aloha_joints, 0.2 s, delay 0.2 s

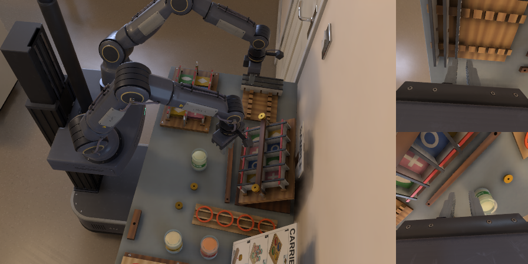R joints -26 38 -22 84 -7 63 52, 522 -150 131, 0 0 -100, -64 -76 0, 26. L joints -7 49 -8 63 -15 69 4, 606 211 101, 0 0 -100, -6 -100 0, 16. Torso joints 467. Base. Camera 482 -830 1245, -5 55 -83, 99 11 1
[-0.120, 0.858, -0.135, 1.101, -0.261, 1.211, 0.067, 0.15, -0.457, 0.668, -0.388, 1.470, -0.124, 1.093, 0.900, 0.24, 0.467, 0.000, 0.000, 0.000]

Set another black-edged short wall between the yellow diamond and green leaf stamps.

[-0.075, 0.964, -0.131, 0.945, -0.255, 1.240, 0.024, 0.15, -0.458, 0.667, -0.388, 1.471, -0.124, 1.094, 0.901, 0.24, 0.467, 0.000, 0.000, 0.000]
